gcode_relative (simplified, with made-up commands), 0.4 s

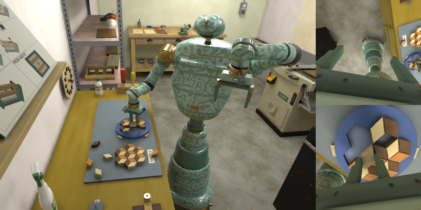R 268 -364 89, -1 0 -100, 2 -100 0, 29. L 481 200 503, 0 0 -100, 0 -100 0, 110. Base. Camera 1299 205 935, -80 -31 -52, -39 92 4

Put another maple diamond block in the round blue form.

T1 G91 G1 X-0.1 Y-0.7 Z-13.6 A0.0 B0.0 C0.0 S21.2
